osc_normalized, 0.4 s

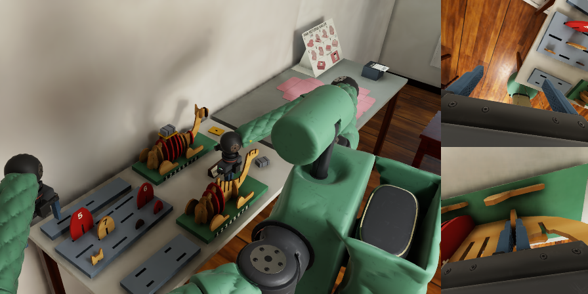R 497 -438 96, -1 0 -100, -18 -98 0, 7. L 719 306 383, 0 0 -100, 0 -100 0, 110. Base. Camera -80 812 1296, 36 -72 -59, -88 -47 4

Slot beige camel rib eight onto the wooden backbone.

[0.000, 0.000, 0.000, 0.000, 0.000, 0.000, 0.60, 0.000, 0.000, 0.000, 0.000, 0.000, 0.000, -1.00, 0.000, 0.000, 0.000]
